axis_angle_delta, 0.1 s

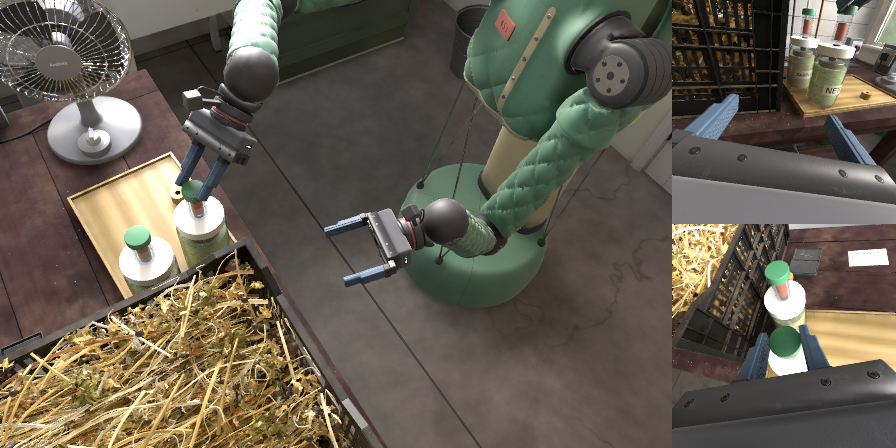R 955 146 1023, 68 35 -65, 45 -89 0, 38. L 747 301 895, 98 -14 -13, -16 -98 -14, 110. Base. Camera 1039 751 1771, -30 -48 -82, -89 44 6

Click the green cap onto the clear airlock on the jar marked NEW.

right position: 0.0 0.0 -0.4; gripper: 2.7
left position: 0.0 0.0 0.0; rotation: 0.97 -0.26 -0.02 0.1
base: 0.0 0.0 0.0
